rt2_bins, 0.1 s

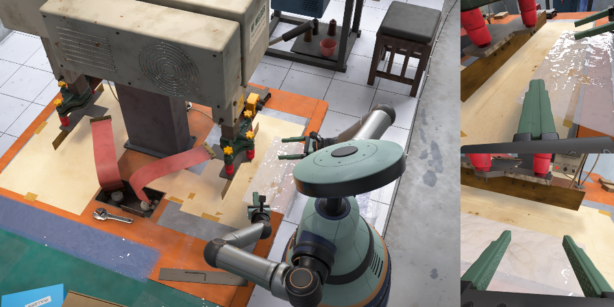R 349 -513 745, 94 15 -31, 18 -98 6, 80. L 367 -235 763, 42 -83 -36, -90 -44 -5, 0. Camera -80 942 2456, 28 -60 -75, -92 -38 -4

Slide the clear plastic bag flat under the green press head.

0 127 128 125 130 130 116 0 128 128 123 126 130 136 255
